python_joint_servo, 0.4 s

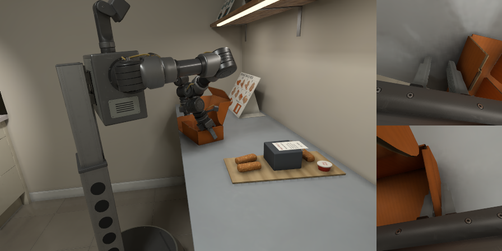R joints 94 5 -123 114 -69 -35 24, 493 -100 32, 47 -4 -88, -8 -100 0, 8. L joints 94 35 -123 97 -50 6 -32, 516 243 17, -2 -19 -98, -7 -98 19, 30. Torso joints 783. Base. Camera -138 -1092 490, 42 85 -31, 88 -46 -8
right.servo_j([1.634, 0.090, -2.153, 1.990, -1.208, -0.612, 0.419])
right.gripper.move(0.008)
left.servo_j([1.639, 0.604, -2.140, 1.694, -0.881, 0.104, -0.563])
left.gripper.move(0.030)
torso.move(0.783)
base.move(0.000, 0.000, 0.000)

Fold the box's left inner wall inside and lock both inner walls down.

right.servo_j([1.608, 0.077, -2.178, 1.964, -1.209, -0.650, 0.424])
right.gripper.move(0.000)
left.servo_j([1.616, 0.612, -2.113, 1.700, -0.837, 0.106, -0.567])
left.gripper.move(0.028)
torso.move(0.781)
